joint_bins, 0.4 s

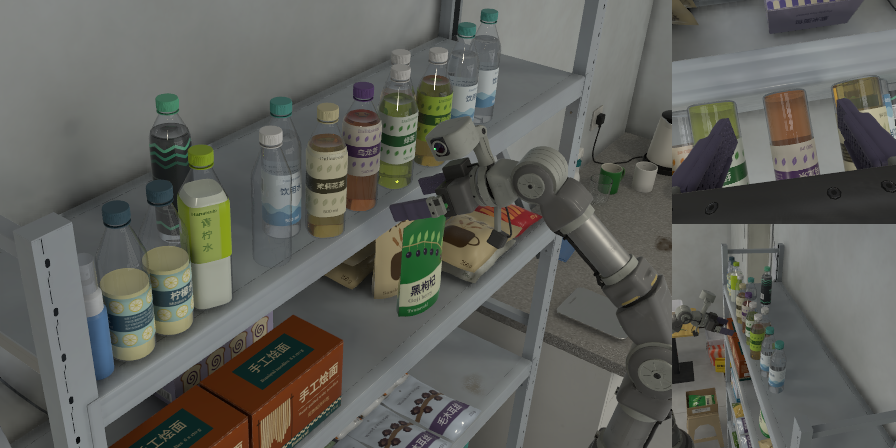R joints -11 -16 -2 66 -2 67 1, 393 48 1806, 88 12 -46, -13 99 0, 94. Torso joints 318. Camera -264 1122 2520, 52 -68 -52, -79 -62 3

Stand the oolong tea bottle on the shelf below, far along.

127 129 128 127 128 129 128 255 158
